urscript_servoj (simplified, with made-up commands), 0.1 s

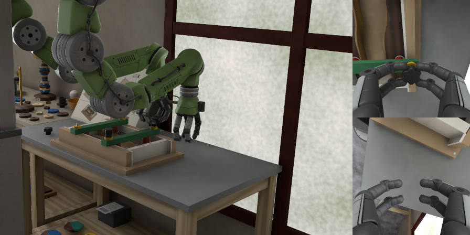R joints 4 -5 31 87 121 146 94, 468 -225 894, 0 0 -100, 92 40 0, 32, tips 18 -24 130, 18 24 130, -18 24 130, -18 -24 130. L joints -21 21 17 65 133 130 -28, 548 14 889, 1 0 -100, 100 -5 1, 15, tips 18 16 129, 18 -15 129, -18 -16 129, -18 16 128. Torso joints 784. Base. Camera -623 -1185 1333, 71 66 -24, 69 -73 4
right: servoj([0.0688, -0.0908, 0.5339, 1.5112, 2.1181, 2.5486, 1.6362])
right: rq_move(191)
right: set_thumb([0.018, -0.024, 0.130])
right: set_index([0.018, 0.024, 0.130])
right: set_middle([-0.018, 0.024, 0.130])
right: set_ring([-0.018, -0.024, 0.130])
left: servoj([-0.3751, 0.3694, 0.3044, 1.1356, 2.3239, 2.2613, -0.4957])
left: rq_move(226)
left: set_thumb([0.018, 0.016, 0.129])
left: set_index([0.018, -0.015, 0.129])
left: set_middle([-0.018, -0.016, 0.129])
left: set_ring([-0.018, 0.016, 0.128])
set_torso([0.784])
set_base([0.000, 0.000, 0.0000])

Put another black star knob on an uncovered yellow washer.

right: rq_move(190)
right: set_index([0.018, 0.025, 0.130])
left: servoj([-0.3752, 0.3690, 0.3050, 1.1332, 2.3261, 2.2585, -0.5156])
left: rq_move(255)
left: set_thumb([0.018, 0.014, 0.128])
left: set_index([0.018, -0.010, 0.127])
left: set_middle([-0.018, -0.010, 0.126])
left: set_ring([-0.018, 0.009, 0.125])
